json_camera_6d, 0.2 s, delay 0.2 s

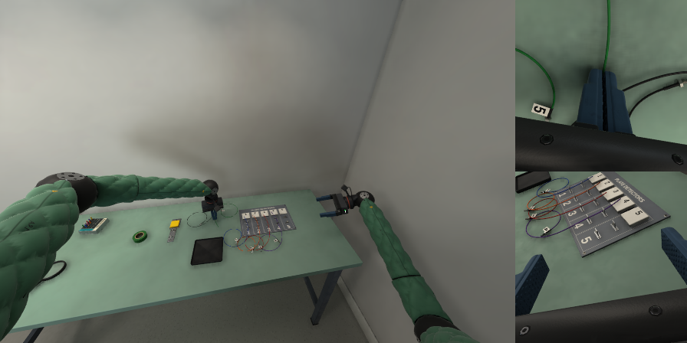R 332 187 908, -93 22 29, 14 -51 85, 110. L -248 264 991, -1 86 51, -94 16 -29, 1. Base. Camera 757, 0 -86 -52
{"right": {"position": [0.332, 0.187, 0.908], "rotation": [-0.337, -0.830, -0.445, 0.139, -0.511, 0.848], "gripper": 0.110}, "left": {"position": [-0.248, 0.264, 0.991], "rotation": [0.330, 0.487, -0.809, -0.944, 0.165, -0.286], "gripper": 0.001}, "base": [0.000, 0.000, 0.000]}

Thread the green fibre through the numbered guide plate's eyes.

{"right": {"position": [0.332, 0.186, 0.907], "rotation": [-0.338, -0.829, -0.445, 0.139, -0.512, 0.848], "gripper": 0.110}, "left": {"position": [-0.248, 0.202, 0.954], "rotation": [0.330, 0.488, -0.808, -0.944, 0.165, -0.286], "gripper": 0.004}, "base": [0.000, 0.000, 0.000]}
